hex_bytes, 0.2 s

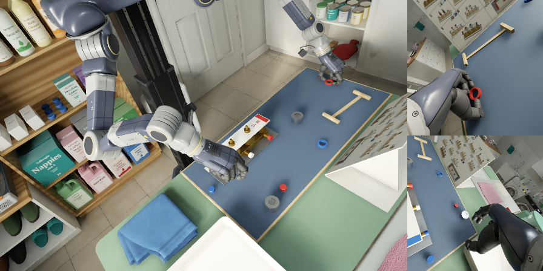R -66 592 409, 0 100 0, 97 0 -24, 52, tips 15 13 124, 24 80 125, 6 80 126, -10 40 66, -21 39 60. L 393 773 934, 0 100 0, -62 0 79, 18, tips 17 -23 106, 17 -68 107, 6 -44 75, -10 -40 66, -22 -39 59. Base. Camera 780, -16 71 68, 98 22 0

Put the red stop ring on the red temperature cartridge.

800800800800800800752800800800800800800800800800800800800800800800800800800800800800CD67F9814801806814807800800800800800800800800800800800800
